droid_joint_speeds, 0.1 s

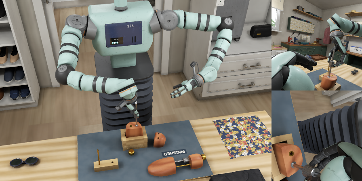R joints 70 28 -63 83 134 -110 -105, 423 -2 205, 23 45 -87, -90 -24 -36, 16, tips 13 25 104, 20 55 105, 5 52 104. L joints 23 86 -57 118 1 34 100, 328 202 232, -21 -85 -48, -89 37 -28, 81, tips 13 10 103, 18 -89 104, 3 -89 105. Torso joints 437. Base. Camera 1423 -167 1153, -77 13 -62, 17 98 -1

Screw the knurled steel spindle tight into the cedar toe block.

[-0.22, 0.32, 0.03, 0.70, -0.91, 1.13, 1.60, 0.98, -0.007, -0.019, 0.020, -0.006, 0.010, 0.010, 0.002, 0.011, 0.011, 0.00, 0.00, 0.00, 0.00, 0.00, 0.00, 0.00, 0.00, 0.000, 0.000, 0.000, 0.000, 0.000, 0.000, 0.000, 0.000, 0.000, 0.000, 0.000, 0.000, 0.00]
